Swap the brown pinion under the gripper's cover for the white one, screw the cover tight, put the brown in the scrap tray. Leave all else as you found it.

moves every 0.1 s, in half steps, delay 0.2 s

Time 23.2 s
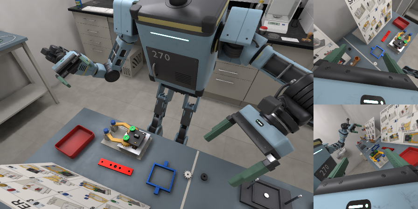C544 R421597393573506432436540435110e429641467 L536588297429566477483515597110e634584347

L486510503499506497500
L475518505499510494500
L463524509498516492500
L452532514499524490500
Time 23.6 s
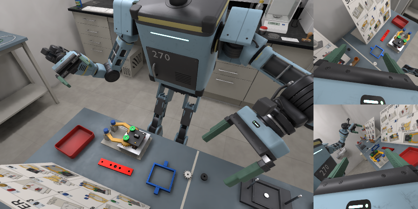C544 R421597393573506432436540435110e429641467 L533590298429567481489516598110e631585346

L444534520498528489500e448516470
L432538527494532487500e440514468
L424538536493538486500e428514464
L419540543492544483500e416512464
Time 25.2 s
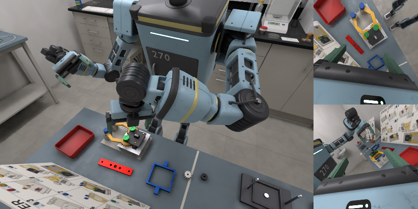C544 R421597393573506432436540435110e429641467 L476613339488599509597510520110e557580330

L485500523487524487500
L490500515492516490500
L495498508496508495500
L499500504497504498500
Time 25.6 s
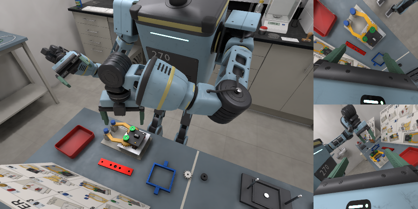C544 R421597393573506432436540435110e429641467 L473612344499600501600501502110e548576333

hold
hold
hold
L498514499502500501482e504492498
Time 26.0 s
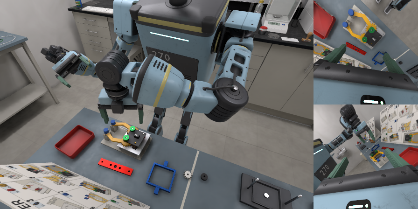C544 R421597393573506432436540435110e429641467 L473612344500600499600500500110e547576334

L498530499502500501463e508490496
L500534500e507500497
L502534501500498500462
L500534500
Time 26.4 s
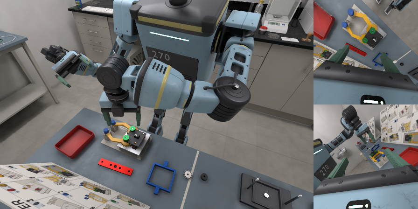C544 R421597393573506432436540435110e429641467 L472618344500600500600500500079e548575333

L500534500500500500478
L500530500
L500526500502500501496
L500518500
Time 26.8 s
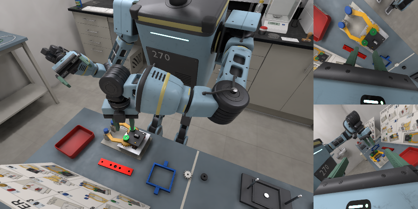C544 R421597393573506432436540435110e429641467 L472624344500600500600500500042e549578333

L500510500
L500504500
hold
hold
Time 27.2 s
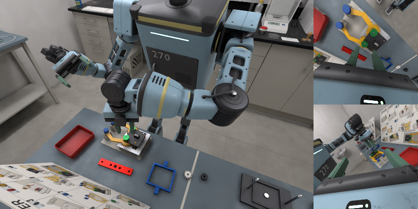C544 R421597393573506432436540435110e429641467 L472627344499600501600501500038e549580333

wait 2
L495526504500500500496
L491550506500500500495
L492554504
L494544501
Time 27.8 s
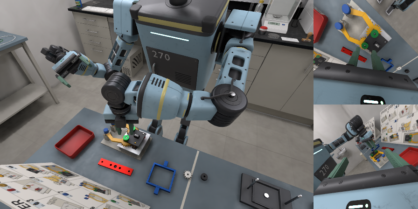C544 R421597393573506432436540435110e429641467 L472633345500600501600500500033e548583334

L497532501
L500522500
hold
hold
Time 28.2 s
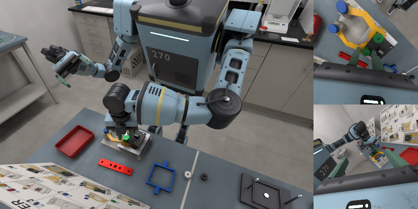C544 R421597393573506432436540435110e429641467 L471640346500600501600500500033e548586335

L500500500498500499467
L500500500
L500500500500500500500
hold
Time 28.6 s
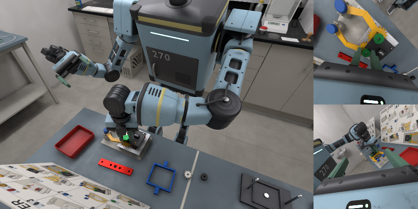C544 R421597393573506432436540435110e429641467 L471641345500600500600500500023e548587335

L498498499500492500500
L498498499500456500500
L498498499502418501500
L497498501502400501500
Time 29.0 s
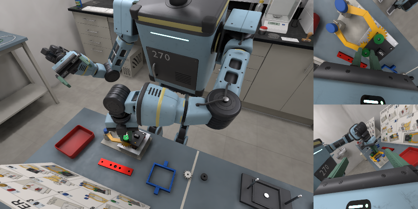C544 R421597393573506432436540435110e429641467 L471641345500600500599500514022e548587335

L497498501500396500500
L497498501500396500500
L498498499500394500500
L498498499502396501500
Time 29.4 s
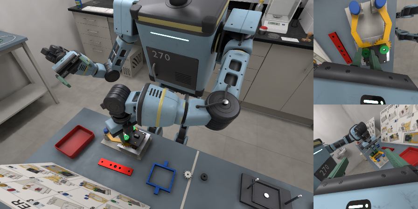C544 R421597393573506432436540435110e429641467 L471641345500600500562500579022e548590336

L498498499502394501500e497524508
L497498501502394501500
L497500501500396500500
L497500501500396500500
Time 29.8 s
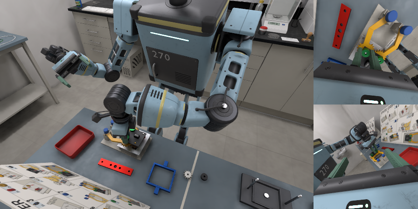C544 R421597393573506432436540435110e429641467 L471641345500600500488500599022e548594337

L498500499502394501500
L498500499502396501500
L498500499502396501500
L498500499500396500500e499502502
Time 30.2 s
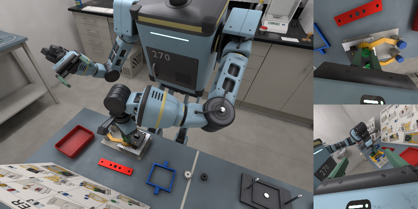C544 R421597393573506432436540435110e429641467 L471641345500600500428500569022e547597339

L498500499500396500500
L498498499502396501500e500500500
L498498499502396501500e500498500
L498498499500396500500
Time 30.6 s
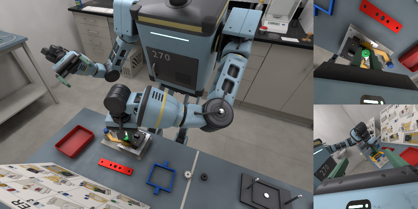C544 R421597393573506432436540435110e429641467 L471640345500600500401500488022e547599340

L498500499501394498500
L498500499501396498500
L498500499500404500510
L500500500500438500506
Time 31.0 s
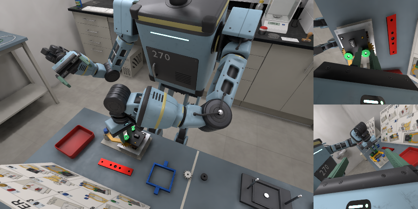C544 R421597393573506432436540435110e429641467 L471640345500600500438500421022e546601341

L500500500
hold
L500500500500508500500
L500500500500546500500
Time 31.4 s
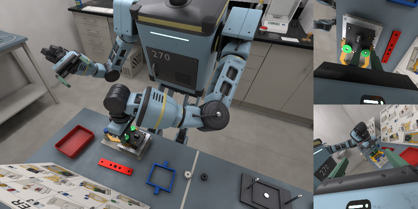C544 R421597393573506432436540435110e429641467 L471640345500600500462500408028e546603342

L500500500500588500500
L500498500500606500500e508458477
L500498500500610500500
L500498500499612502500
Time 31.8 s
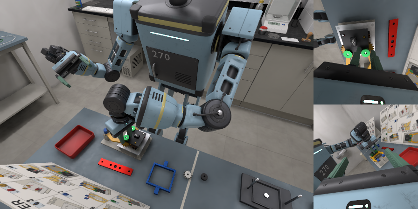C544 R421597393573506432436540435110e429641467 L471640346500600500419500441028e547598339

L500500500502612501500
L500500500500610500500
L500500500499610502500
L500500500499610502500
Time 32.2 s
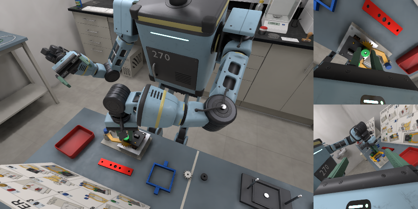C544 R421597393573506432436540435110e429641467 L471640345500600500402500521028e547593337

L500500500500612500500
L500498500500610500500
L500500500499608502500
L500500500499610502500
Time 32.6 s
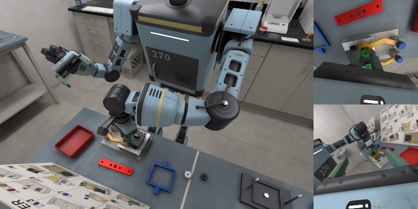C544 R421597393573506432436540435110e429641467 L471640345500600501450500586028e548589336

L500500500500612500500
L500500500500612500500
L498500499499610502500
L500498500499610502500
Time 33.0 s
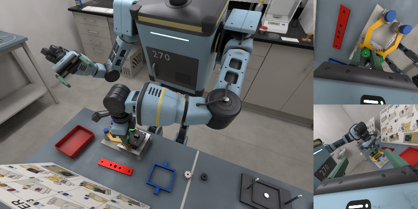C544 R421597393573506432436540435110e429641467 L471640346500600501531499595028e548586335

L500500500500610500500
L500500500500610500500
L500500500500610500500
L500500500499610502500
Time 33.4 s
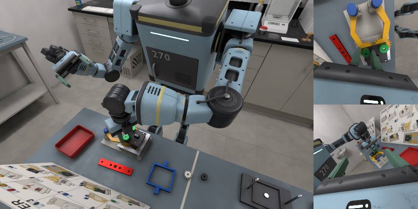C544 R421597393573506432436540435110e429641467 L471640345500600501591500542028e548583334

L500500500499610502500
L501500498497612501500
L500498500498610499500
L500498500500610500500
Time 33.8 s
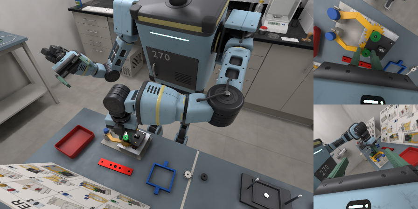C544 R421597393573506432436540435110e429641467 L471640345499600500592501461028e548581334

L500500500500612500500
L500500500499610502500
L500500500499602502500
L500500500500564500500
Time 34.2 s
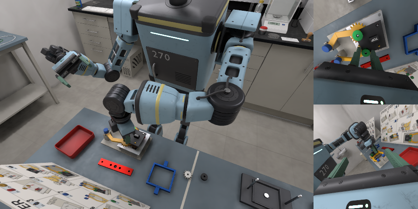C544 R421597393573506432436540435110e429641467 L471640345500600501542501409028e548580334

L500500500500522500500
hold
hold
L500500500500500500472
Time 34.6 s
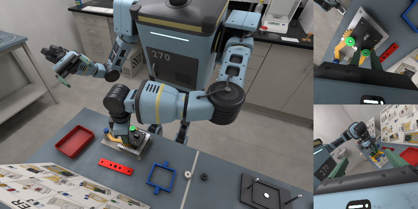C544 R421597393573506432436540435110e429641467 L471640345499600501504501400028e548579334

hold
hold
hold
L500500500500474500500
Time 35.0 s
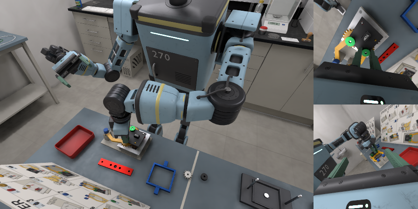C544 R421597393573506432436540435110e429641467 L471640346499600501504501400022e548579334

L500500500501430498500
L500500500501400498500
L500500500501390498500
L500500500501390498500
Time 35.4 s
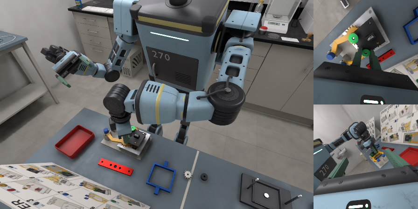C544 R421597393573506432436540435110e429641467 L471640345500600500547501412022e548580334

L500500500501390498500
L499500502503388499500
L499500502502388501500
L499500502500390500500
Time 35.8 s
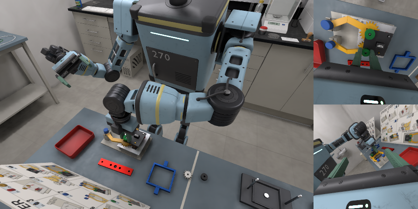C544 R421597393573506432436540435110e429641467 L471640345500600500597500476022e548581334

L499500502502390501500
L497500501502390501500
L497500501502390501500
L497500501502390501500
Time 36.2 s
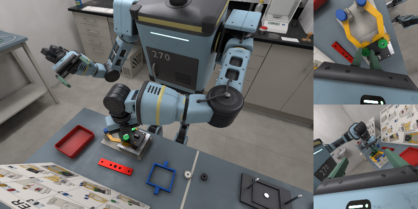C544 R421597393573506432436540435110e429641467 L471640345500600500588500547022e548583334

L497500501503390499500
L497500501503388499500
L497500501502390501500
L497500501500390500500
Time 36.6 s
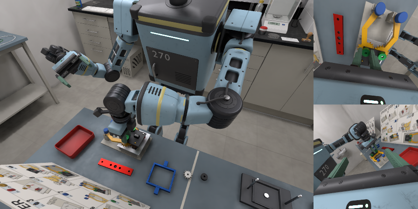C544 R421597393573506432436540435110e429641467 L471640345500600500525500597022e548585335

L497500501502390501500
L496500499502388501500
L497500498502390501500
L497500498502388501500
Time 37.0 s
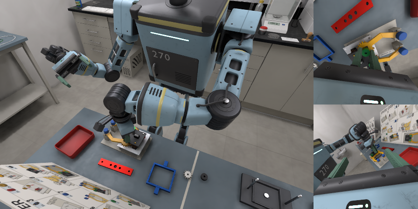C544 R421597393573506432436540435110e429641467 L471640346500600500437500578022e548589336

L498500499500388500500
L498500499500390500500
L498500499502390501500
L498500499502388501500
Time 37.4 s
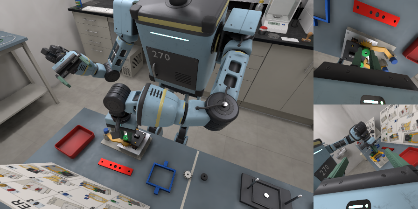C544 R421597393573506432436540435110e429641467 L471640346500600500400500506022e548592337

L498500499500390500500
L498500499501390498500
L498500499503390499500e497528512
L500500500500414500510
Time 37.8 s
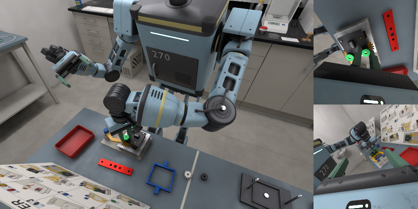C544 R421597393573506432436540435110e429641467 L471640346500600500422500437022e547595338

L500500500500458500506
hold
L500502500
L500502500500524500500
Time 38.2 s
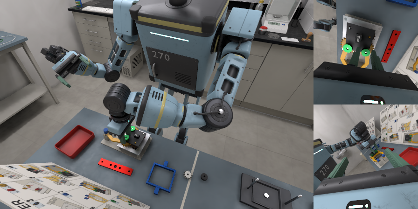C544 R421597393573506432436540435110e429641467 L471640345500600500462500408028e547599340

L500500500500568500500
L500500500500600500500
L500500500500610500500
L500500500500610500500
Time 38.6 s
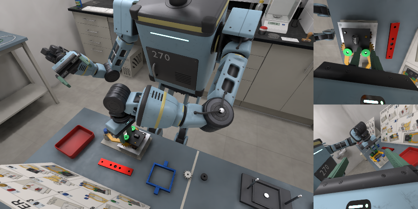C544 R421597393573506432436540435110e429641467 L471640346500600500426500433028e547597339

L501498498499610502500
L501500498499612502500
L500500500500612500500
L500500500500610500500
